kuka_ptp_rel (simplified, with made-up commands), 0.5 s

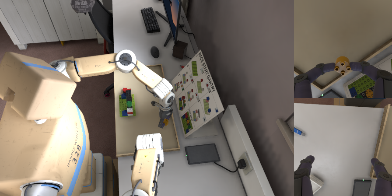R joints 105 12 -99 95 -83 12 83, 390 -124 153, 0 0 -100, 0 100 0, 126, tips 0 -74 146, 0 74 147. L joints 98 9 -123 61 -60 18 17, 508 183 53, 6 -4 -100, 64 77 0, 26, tips 0 21 129, 0 -22 130. Torso joints 441. Base. Camera 333 -420 1110, 7 59 -80, 99 -12 -1

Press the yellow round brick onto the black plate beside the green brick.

R: PTP_REL {A1 -0.02, A2 -0.01, A3 -0.03, A4 -0.09, A5 0.02, A6 0.01, A7 -0.08}
L: PTP_REL {A1 11.93, A2 22.05, A3 1.80, A4 35.23, A5 -3.87, A6 -6.90, A7 5.24}
L: GRIP(11.1)
